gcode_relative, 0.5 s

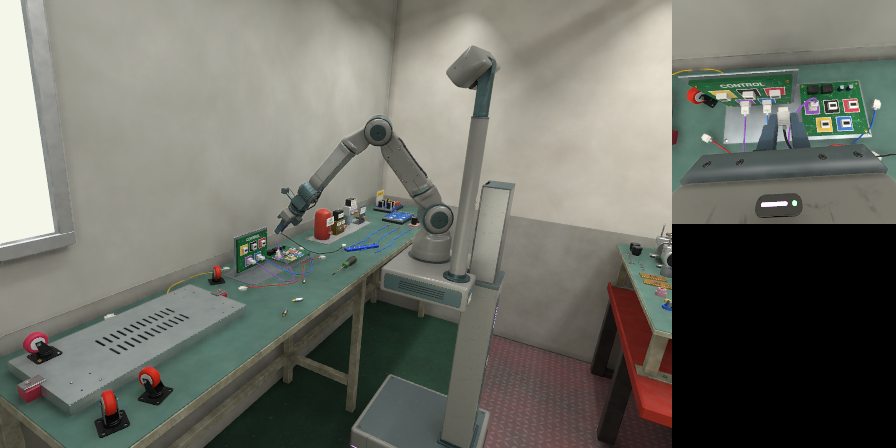R 644 195 175, 61 0 -79, 2 -100 2, 18. Base. Camera -298 1440 658, 46 -84 -28, -87 -49 6

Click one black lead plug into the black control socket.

G91 G1 X16.0 Y59.3 Z-34.9 A-0.1 B7.6 C0.0 S0.0
